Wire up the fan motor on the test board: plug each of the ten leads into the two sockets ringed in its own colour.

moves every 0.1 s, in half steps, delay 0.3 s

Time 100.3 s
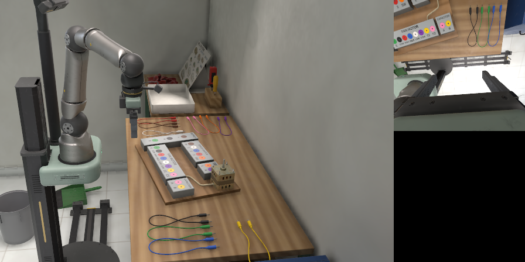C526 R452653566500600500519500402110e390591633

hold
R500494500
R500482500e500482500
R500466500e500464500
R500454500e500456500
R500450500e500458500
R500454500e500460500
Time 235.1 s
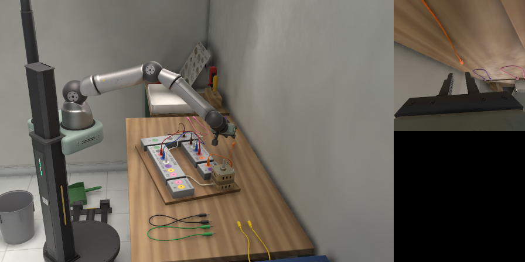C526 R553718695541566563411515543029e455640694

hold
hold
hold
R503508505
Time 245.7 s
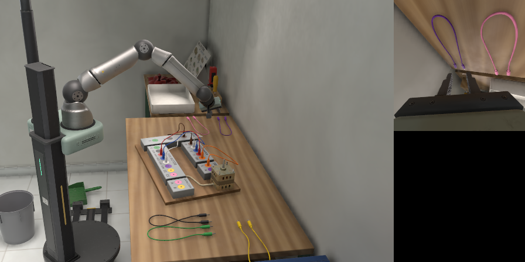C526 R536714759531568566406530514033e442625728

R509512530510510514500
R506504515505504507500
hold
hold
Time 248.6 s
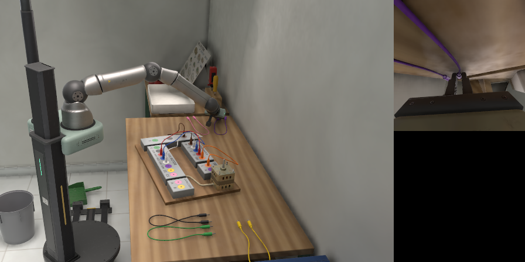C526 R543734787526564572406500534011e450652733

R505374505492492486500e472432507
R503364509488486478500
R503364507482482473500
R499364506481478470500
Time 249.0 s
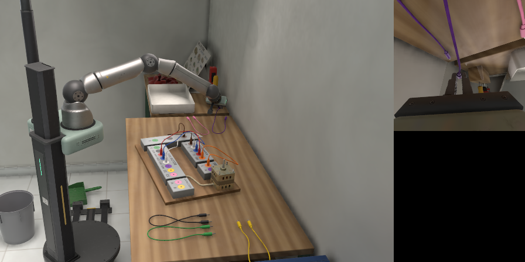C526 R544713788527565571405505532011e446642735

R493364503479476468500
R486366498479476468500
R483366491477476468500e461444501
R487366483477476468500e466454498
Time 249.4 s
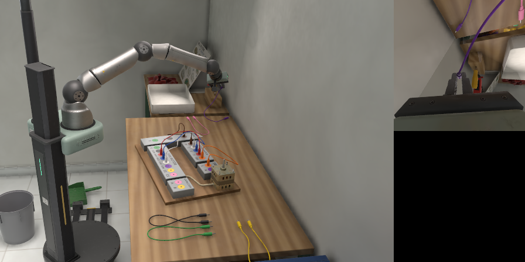C526 R544683789531568567405528516011e439627736

R488370476477476470500
R484380461475476471500
R480396450475476471500
R487422443475474471500
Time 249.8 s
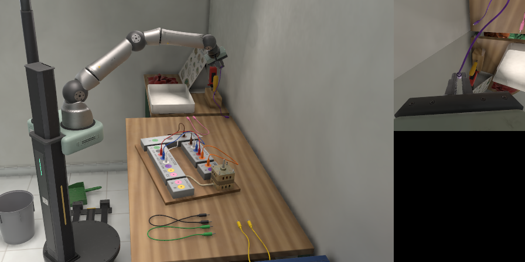C526 R541653786537570561415552492011e431615735

R499450435474474473500
R511478425474474473500
R516496418474474473500
R518504406472474475500
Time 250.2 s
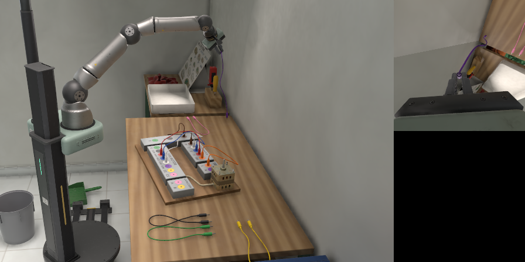C526 R538632775542573554433565465011e425606731

R520508396472474475500
R521508390472474477500e505492470
R521508390472474477500e511496469
R516508393469474478500
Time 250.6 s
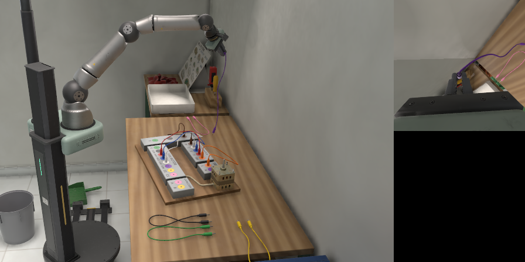C526 R541631755546575548456566439011e425602724

R509504400469474478500
R505504410469472478500
R506508420469472480500
R502518429467474480500
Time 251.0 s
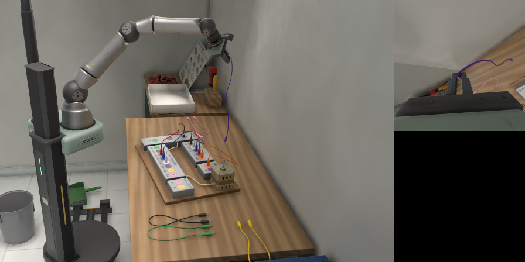C526 R545633734550576542478558421011e426600717

R498530439467474480500
R495552448467472482500
R496578453468472484500
R495600457470476487500e498498500
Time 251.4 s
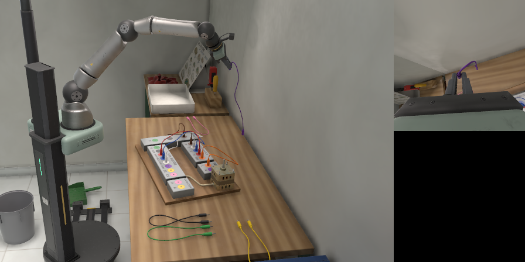C526 R546636714555577533507535407011e425598711

R491614456472478487500e504502499
R489612447479482490500
R485600433485488493500
R480590415
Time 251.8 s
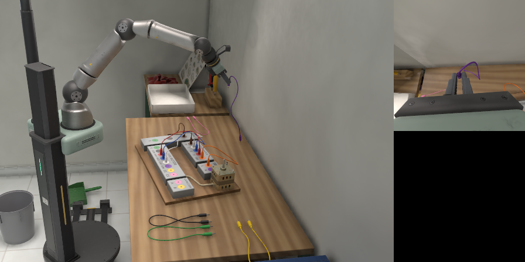C526 R545654703558577526529511405011e424596710

R476582403496498499500
R474572392
R475564388e524520445
R473556386e524524443
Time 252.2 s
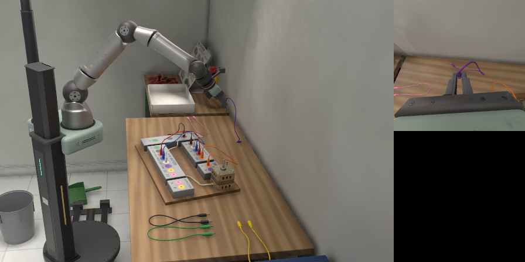C526 R541676687560577523536500407011e427597703

R472550381e521524437
R472544378e520526432
R472542380e520532432
R473550386e520538432
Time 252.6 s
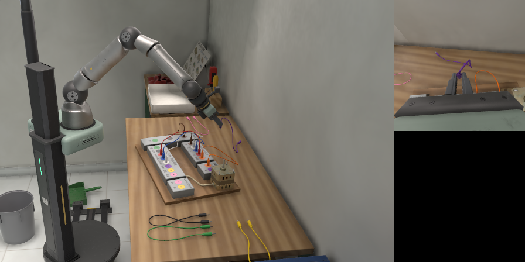C526 R536689665560577523536500407011e432602691

R475558396e521544435
R480560415
R486556439
R492542462
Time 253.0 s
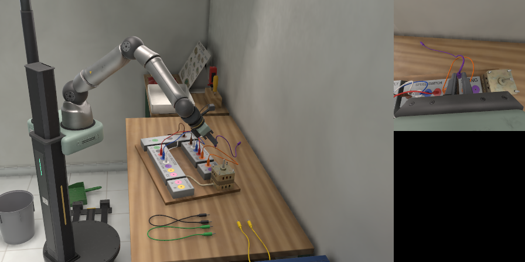C526 R529701635559577523536500407011e436609676

R494530479
R497514491
R500504498
hold
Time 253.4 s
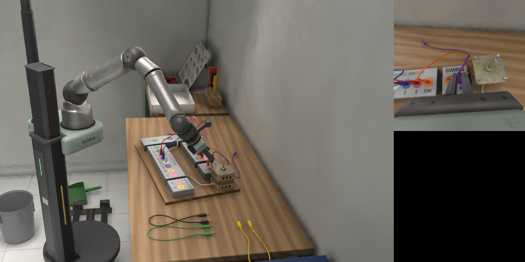C526 R526712623560577523536500407011e439617665

hold
hold
R498510500
R498520502
R500522500
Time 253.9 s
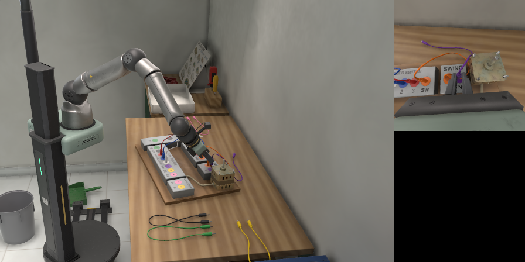C526 R526713623560577523536500407011e440618664

R500518500
hold
R498504500
hold
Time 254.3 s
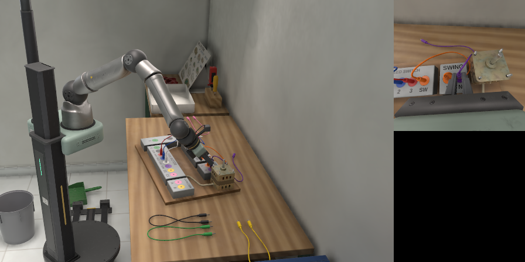C526 R526716623560577523536500407011e440620664

hold
R500512500
R500522500
R500528500
R500530500
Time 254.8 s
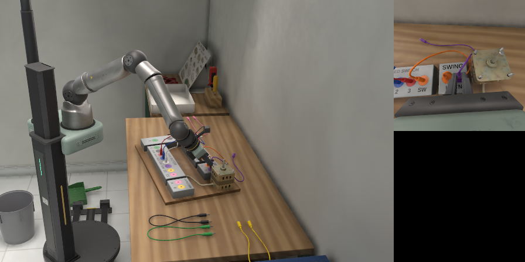C526 R526717623560576523536500407011e441620663

R500530500
R498524500499500504500
R498512498
R498502498
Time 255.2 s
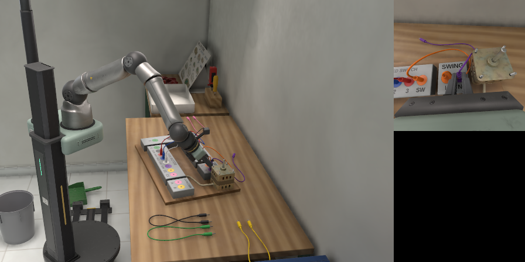C526 R526719623561576524536500407011e441621662

R498500498
hold
hold
R496492497
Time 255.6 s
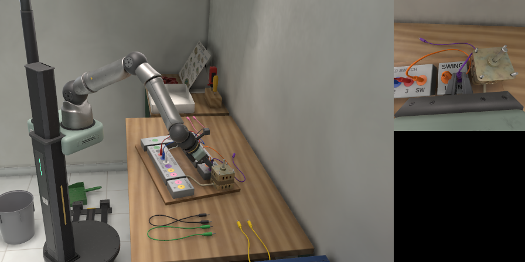C526 R526719623560576524537500407011e441622662

R496484497
R498464498
R498444498
R492434497
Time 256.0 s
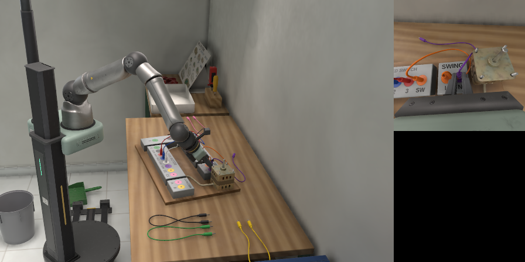C526 R526719623560577524537500407011e441621662

R485454495
R475476490e489482504
R466502484
R477530490
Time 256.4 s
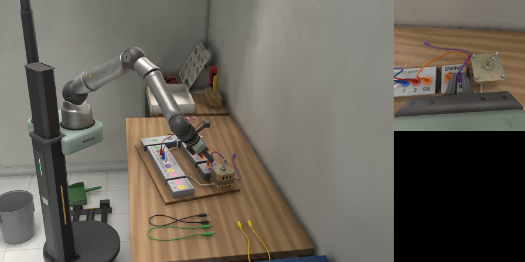C526 R525710622560577523536500407011e438616664

R490544496
R498542500
R502530500
R508516503
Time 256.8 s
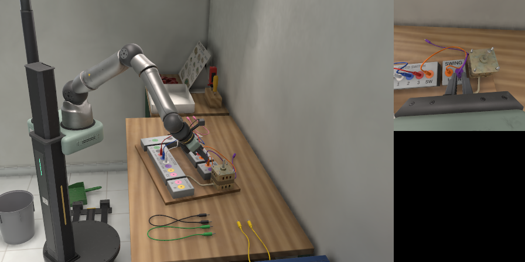C526 R520710620560577523536500407011e436614664

R515506507
R523500508
R529500511
R531500511
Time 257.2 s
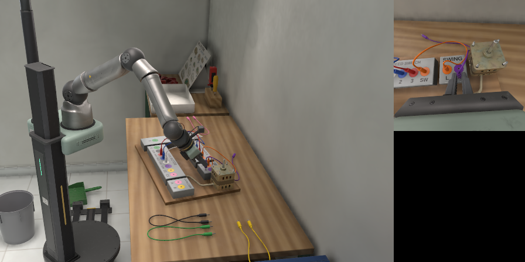C526 R520716620560577523536500407011e438618662

R531500511
R525498510
R517500507
R502500500
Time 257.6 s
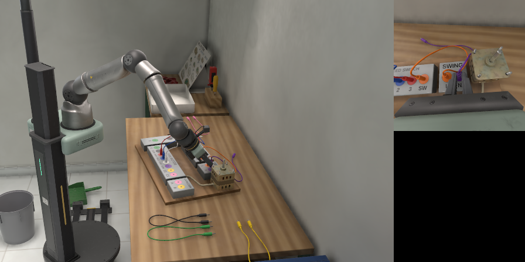C526 R526717623560577523536500407011e441620663

R489500494
R481500493
R481500493
hold
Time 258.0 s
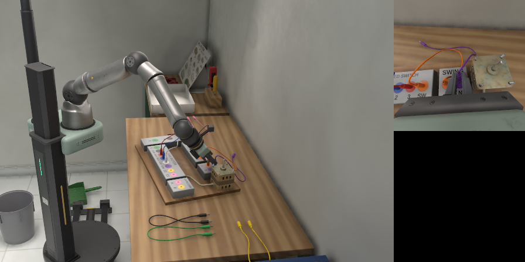C526 R530717624560577523537500407011e442621664

R496500499
hold
hold
hold
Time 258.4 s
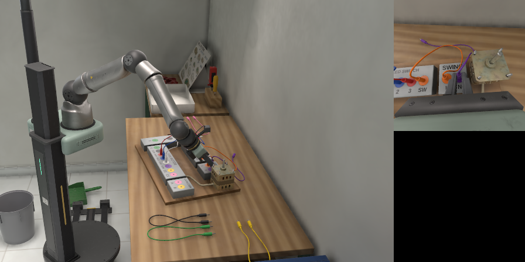C526 R526716622560577523536500407011e440620663

hold
R498500500
R498506500
R500510500
R500508500
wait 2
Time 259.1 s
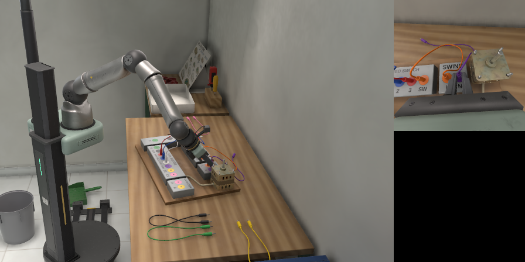C526 R526717623560577523537500407011e440620663

R500512500
R500522500
R500528500
R498530500
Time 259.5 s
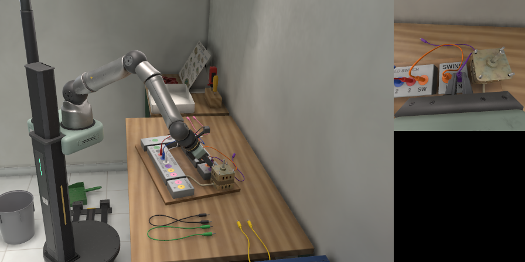C526 R526718623560576524537500407011e440620663

R498530500
R498522498
R498508498
R498498498
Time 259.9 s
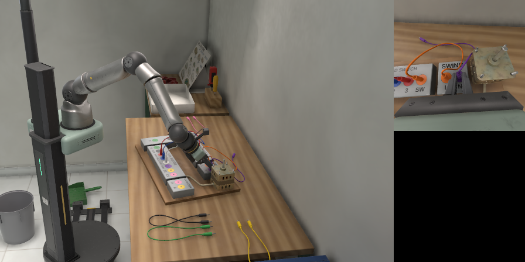C526 R526720623561575524537500407011e441621662

R498496500
hold
hold
R498498498500500500512
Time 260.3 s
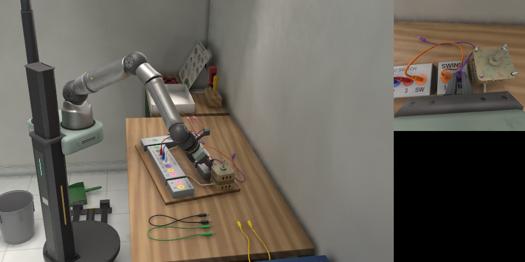C526 R526720623560576524537500407011e441622662

hold
R498500500
R498500502
R494488499
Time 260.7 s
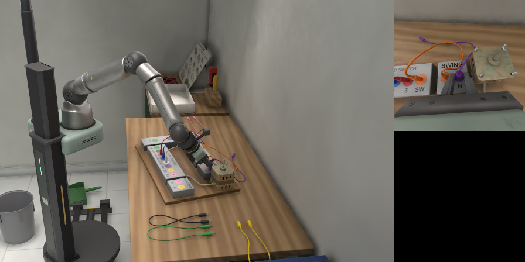C526 R526720623560577523536500407023e441621662

R487474494
R479454492e486472512
R477436492
R481420495504504503500
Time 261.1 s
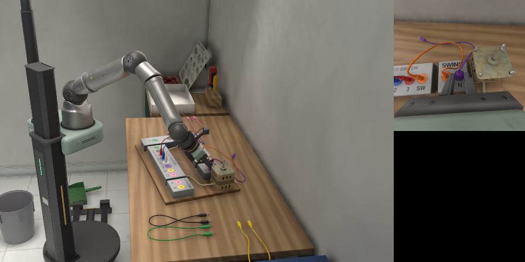C526 R525719623560577523536500407023e440620662

R482416497510508504500
R495428507517516505500
R507446517525524510503
R518470527534534514500
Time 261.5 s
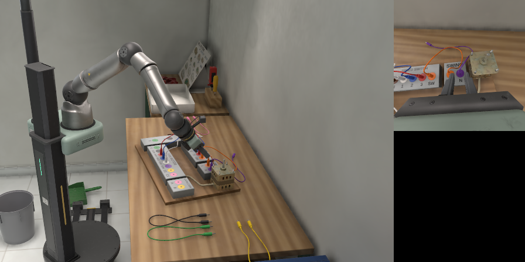C526 R520703621560577523534502406023e436612665

R521488532544542516500
R523498532548546518500
R524502537547546520500
R526502539547546522500
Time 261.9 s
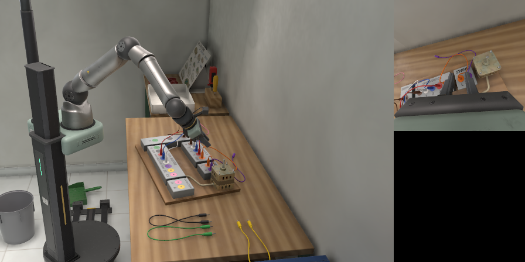C526 R522693625559576528512525404026e433607669

R524502537549546523500
R524502535549546525500
R524500537546546526503
R524502537546544526500
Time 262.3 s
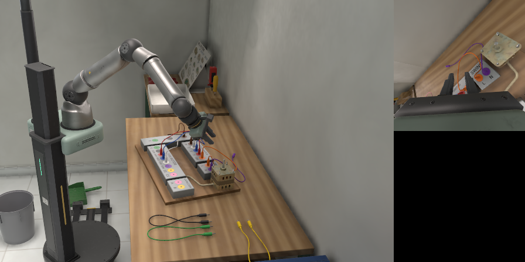C526 R527693633558574534474557422026e436610671

R524502535546544526500e518518513
R524502535546544528500
R526502539546544530500
R524500537546544530500
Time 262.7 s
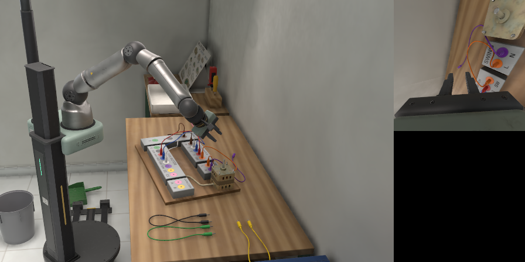C526 R532693641556572540443569455029e439613673

R524502537545544532503
R524502537545542534500
R524502537545542534500
R524504535545542534500
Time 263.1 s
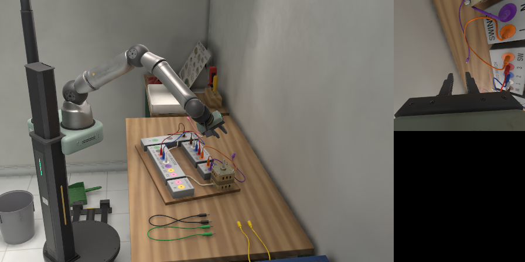C526 R538694650555569547419558508029e442617675

R524506537543540534500
R524522535536532528500
R523542534528526523500
R523566532519518518500
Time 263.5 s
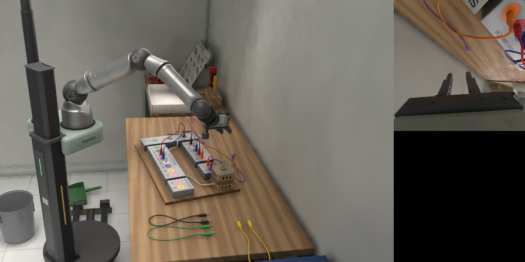C526 R544694658553566553417526550032e445621676

R521582530510510510500e527554509
R518584523
R515574521500502500500
R510554514
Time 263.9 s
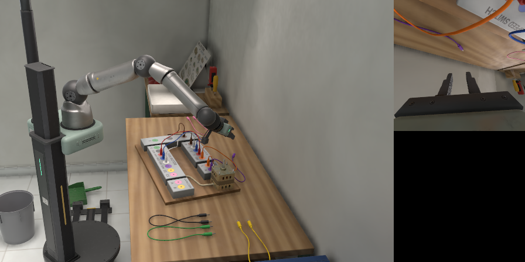C526 R549706665551564557425501566032e449628677

R507536509
R502518502
hold
hold
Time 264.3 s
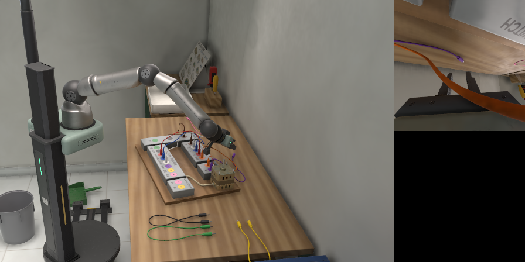C526 R552720669551564557426500567032e454639678

hold
R503508505
R508518512
R513534518
R516546523
